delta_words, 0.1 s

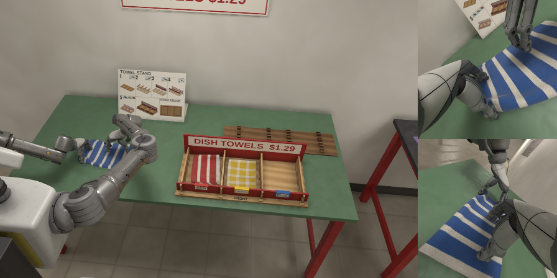R -484 1310 1252, -2 100 0, -99 -2 12, 85, tips 10 0 134, 25 102 135, 6 102 135, -11 102 132. L -667 1347 1248, 0 100 2, -11 2 -99, 87, tips 11 -3 136, 25 -104 137, 6 -108 136, -11 -104 131. Base. Camera 1363, 1 70 72, 100 -1 0

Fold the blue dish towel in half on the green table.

R right 0 close 1t500500499m500500499r500500500 L up 1 near 1 tipaway 0 open 1t499502499i500500499m500501500r500500500 B500500500
